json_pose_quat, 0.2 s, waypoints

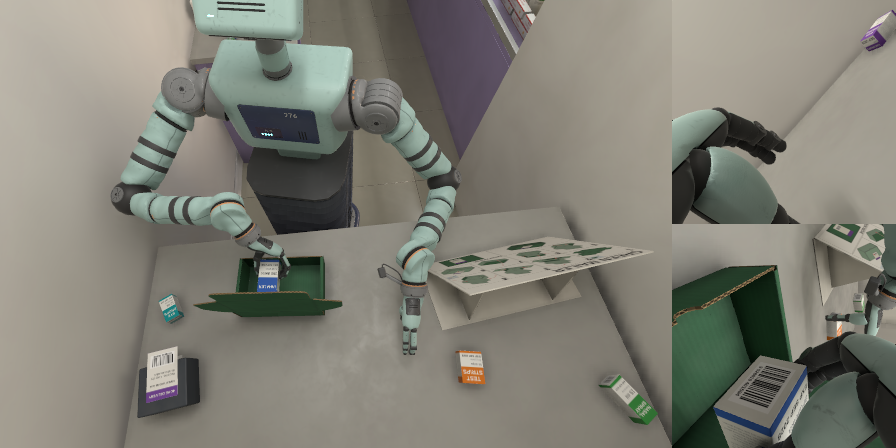R 427 12 940, 62 -3 -79, -13 98 -14, 45, tips 13 7 105, 18 65 105, 3 65 105. L 520 375 880, 40 4 -92, -91 -11 -40, 80, tips 13 7 104, 18 -86 105, 3 -85 105. Base. Camera 627 245 1713, -42 -10 -90, -15 99 -4
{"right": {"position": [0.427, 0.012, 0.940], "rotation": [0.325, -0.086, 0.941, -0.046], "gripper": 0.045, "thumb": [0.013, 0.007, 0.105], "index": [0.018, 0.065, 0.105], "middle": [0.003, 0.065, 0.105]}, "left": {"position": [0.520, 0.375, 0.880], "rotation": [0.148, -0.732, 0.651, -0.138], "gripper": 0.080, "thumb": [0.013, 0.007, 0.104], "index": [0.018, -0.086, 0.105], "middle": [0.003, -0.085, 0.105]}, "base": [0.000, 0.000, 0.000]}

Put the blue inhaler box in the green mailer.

{"right": {"position": [0.439, 0.010, 0.915], "rotation": [0.338, -0.098, 0.936, -0.030], "gripper": 0.031, "thumb": [0.012, 0.018, 0.103], "index": [0.017, 0.058, 0.104], "middle": [0.003, 0.060, 0.104]}, "left": {"position": [0.565, 0.446, 0.873], "rotation": [0.150, -0.885, 0.427, -0.109], "thumb": [0.013, 0.006, 0.104], "middle": [0.003, -0.086, 0.105]}}
